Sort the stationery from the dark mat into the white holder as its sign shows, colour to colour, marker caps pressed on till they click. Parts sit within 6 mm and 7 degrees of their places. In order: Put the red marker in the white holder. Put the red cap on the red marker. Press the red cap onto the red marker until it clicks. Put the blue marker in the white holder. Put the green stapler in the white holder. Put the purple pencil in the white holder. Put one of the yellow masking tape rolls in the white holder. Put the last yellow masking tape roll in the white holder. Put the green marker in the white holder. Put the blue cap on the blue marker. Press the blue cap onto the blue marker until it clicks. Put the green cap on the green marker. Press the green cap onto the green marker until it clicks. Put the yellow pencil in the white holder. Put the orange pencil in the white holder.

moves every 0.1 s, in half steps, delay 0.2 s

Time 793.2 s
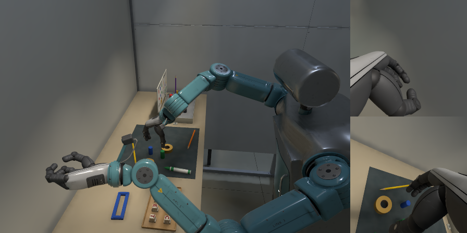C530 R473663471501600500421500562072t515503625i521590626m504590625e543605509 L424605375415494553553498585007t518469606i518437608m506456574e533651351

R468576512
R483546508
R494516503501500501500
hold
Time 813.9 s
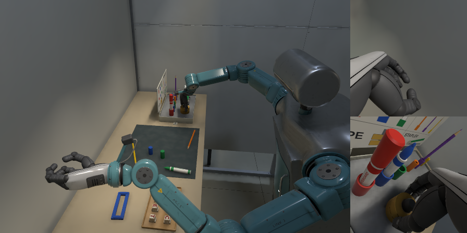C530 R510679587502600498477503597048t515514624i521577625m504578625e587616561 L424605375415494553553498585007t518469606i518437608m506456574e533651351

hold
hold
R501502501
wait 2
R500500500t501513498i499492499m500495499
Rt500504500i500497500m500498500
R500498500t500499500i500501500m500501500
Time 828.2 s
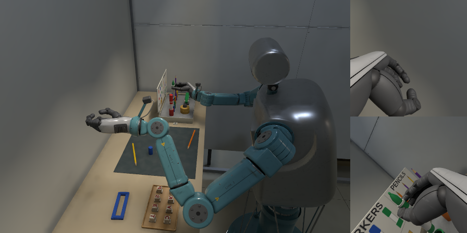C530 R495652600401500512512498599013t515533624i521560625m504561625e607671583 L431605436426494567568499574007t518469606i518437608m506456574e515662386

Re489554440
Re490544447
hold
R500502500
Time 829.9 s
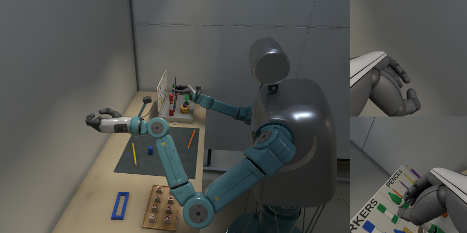C530 R495657600401498512512498599013t515533624i521560625m504561625e607684568 L431605436426494567568499574007t518469606i518437608m506456574e515662386

R500520500e499516474
R500530500e498524459
R500538500e497528452
R500538500e495524453
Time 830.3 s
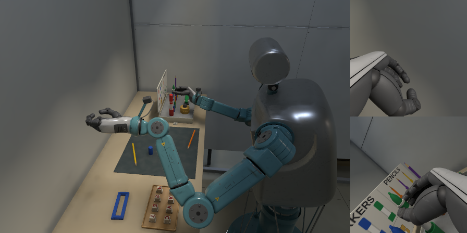C530 R495661600401498512512498599013t515533624i521560625m504561625e607687563 L431605436426494567568499574007t518469606i518437608m506456574e515662386

R500532500e498516464
R500518500e498508483
Re499502496
hold
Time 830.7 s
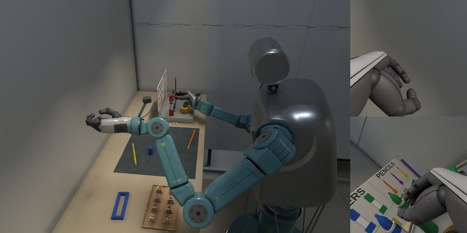C530 R495668600401498512512498599013t515533624i521560625m504561625e607691555 L431605436426494567568499574007t518469606i518437608m506456574e515662386

hold
R500502500499500501500
hold
hold
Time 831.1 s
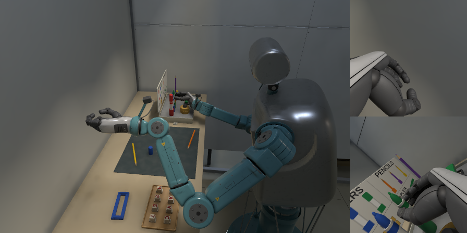C530 R495668600401498512512498599013t515533624i521560625m504561625e607691555 L431605436426494567568499574007t518469606i518437608m506456574e515662386

Rt501508498i500495499m500497499
R503502500t500501500i500499500m500499500
Rt500499500i500501500m500501500
R504500499t500499500i500502500m500502500
R510498499t500498500i500502500m500502500
R519494497501500499500t500498500i500503500m500503500
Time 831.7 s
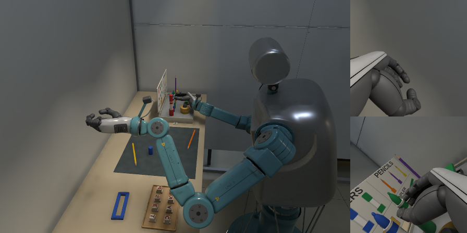C530 R496668600401498512512498599016t516531624i521562625m504562625e607691555 L431605436426494567568498574007t518469606i518437608m506456574e515662386

R529482490500498494500t500494500i500505500m500505500
R532468482498494489500i500505500m500505500e542478543
R519450464498486480500e529462568
R503438446499480472500e501450579
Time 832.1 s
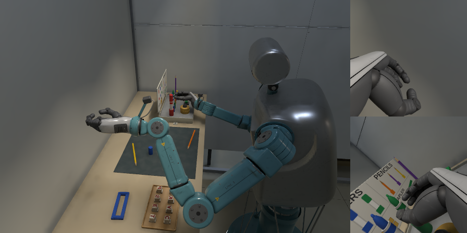C530 R500666598401500511511498599024t515527624i521566625m504567625e613689559 L431605436426494567568498574007t518469606i518437608m506456574e515662386

R489434434499478469500e475448577
R482438430500478467500e451450565
R478446428502478466500e432454550
R476450425502478466500e417456537
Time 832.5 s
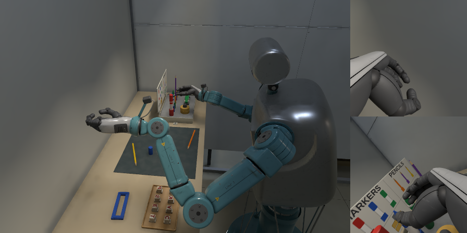C530 R501654586402520498497498600029t515525624i521569625m504569626e609679574 L431605436426494567567499574007t518469606i518437608m506456574e515662386

R473456422503478468500e404460522
R469462420506478468500e396462507
R467470419506480468500e393460494
R466476417506480468500
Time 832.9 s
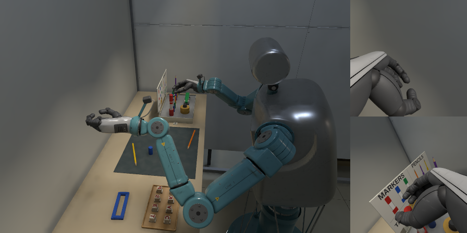C530 R496645570411543484481498598029t515525624i521569625m504569626e590671579 L431605436426494567567498574007t518469606i518437608m506456574e515662386

R465484416509478468500
R463490415510478469500
R463498415510478469500
R463504415511478471500e424460458
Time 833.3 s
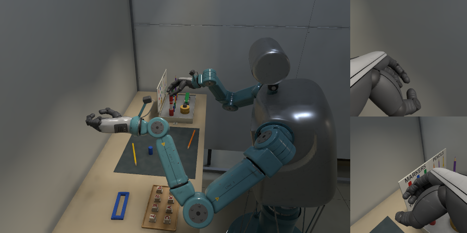C530 R489641552427564475466498594029t515525624i521569625m504569626e568662573 L431605436426494567567498574007t518469606i518437608m506456574e515662386

R462512416513478470500e434460457
R463520417514480471500e440464452
R462528419516480472500
R463534420516478472500
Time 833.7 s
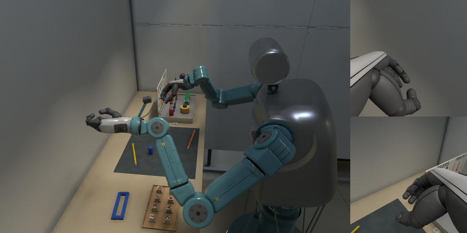C530 R482643533447580472452499588029t515525624i521569625m504569626e554654563 L431605436426494567567499574007t518469606i518437608m506456574e515662386

R464538422517478474500e458458462
R466542423518478475500e462442472
R466548429520480474500e465436473
R467554430518480475500e467436463
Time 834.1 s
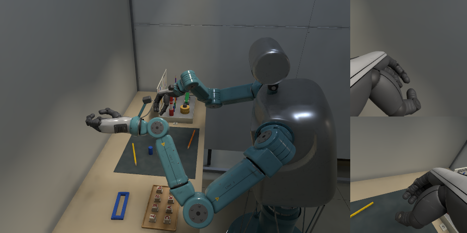C530 R476651516469592477439499579029t515525624i521569625m504569626e544646554 L431605436426494567567498574007t518469606i518437608m506456574e515662386

R468560435520480477500e470444455
R472564439521478478500e473466441
R475568445522478480500e479484432
R478564455519482483500e484486437
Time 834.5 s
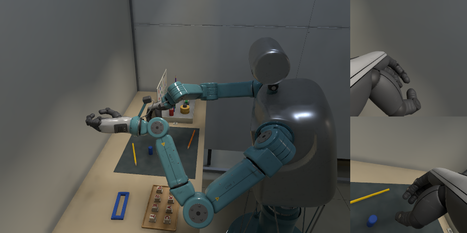C530 R470663502489599489428499569029t515525624i521569625m504569626e538635544 L431605436426494567567499574007t518469606i518437608m506456574e515662386

R487538474512490489500e491488460
hold
hold
R500500500
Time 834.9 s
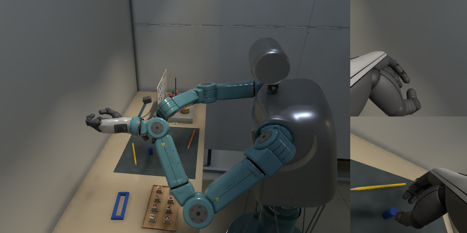C530 R467674495500600501421500561029t515525624i521569625m504569626e536632534 L431605436426494567567498574007t518469606i518437608m506456574e515662386

hold
R500514500t500496500i500504500m500504500
R500534500500498500500e503504506
R500548500m500503500e503504506
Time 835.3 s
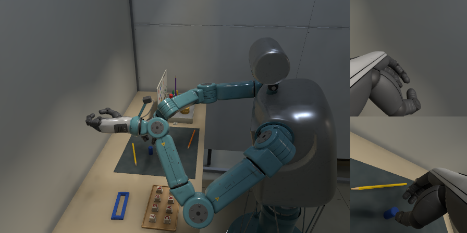C530 R467674495500600500421500561029t515525624i521569626m504569626e536633534 L431605436426494567568498574007t518469606i518437608m506456574e515662386

R500544500
R500538500499500501500
R500530500
R500520500
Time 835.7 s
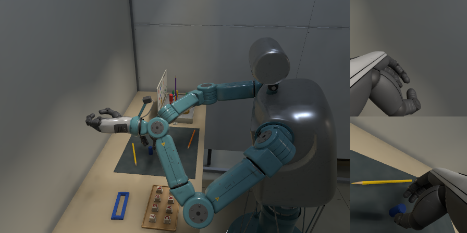C530 R467683495500600500420500560036t515521624i521572626m504573626e536635535 L431605436426494567568498574007t518469606i518437608m506456574e515662386

hold
hold
R500500500
hold
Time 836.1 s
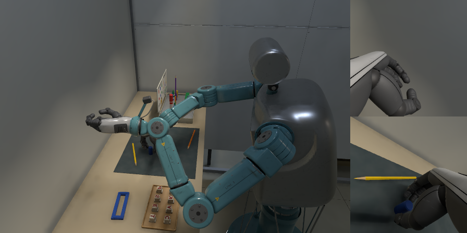C530 R467687495499600500420500560036t515521624i521572626m504573626e536637535 L431605436426494567568499574007t518469606i518437608m506456574e515662386

Rt500504500i500497500m500497500
Rt500506500i500494500m500494500
hold
Rt500505500i500494500m500494500
Rt500504500i500494500m500494500
Rt500504500i500494500m500494500
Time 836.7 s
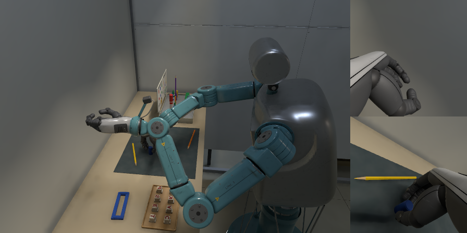C530 R467687495500600500420500560024t515527624i521566626m504566626e536637535 L431605436426494567568499574007t518469606i518437608m506456574e515662386

Rt500504500i500494500m500494500
Rt500504500i500494500m500494500
Rt500499500i500494500m500499500
Rt500504499i500498499m500499499
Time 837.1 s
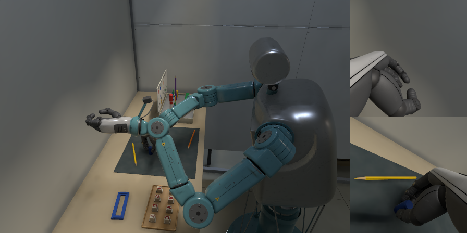C530 R467687495499600500420500560014t516530625i521560626m504560626e536637535 L431605436426494567568499574007t518469606i518437608m506456574e515662386

Rt500509497i500496498m500498498
Rt501512497
Rt501508498
Ri499495498m500496499
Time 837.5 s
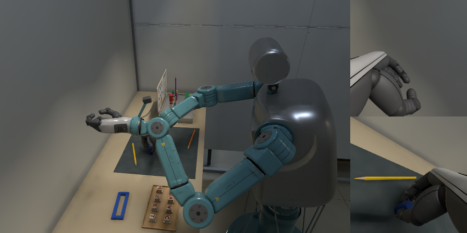C530 R467687495500600500420500560013t515532624i522559626m504560625e536637535 L431605436426494567568498574007t518469606i518437608m506456574e515662386

hold
hold
R500486500
R501468501
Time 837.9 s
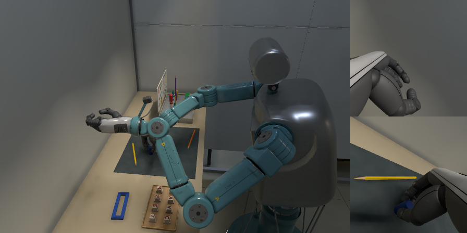C530 R467687495500600500420500560013t516531624i521559625m504559626e536637535 L431605436426494567568499574007t518469606i518437608m506456574e515662386

R512450513e497460524
R525440528e502450547
R541434549e511456569
R550434565t500509497i500494498
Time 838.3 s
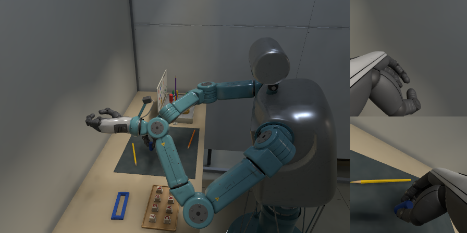C530 R469677498499600500420499560013t516531624i521559625m504559626e536630540 L431605436426494567568499574007t518469606i518437608m506456574e515662386

R553436576499496499500t501510497
R552442582499492499500t501511497i499493498
R551446586499484499500i499493498m500496498
R546448590499478499500e563476597
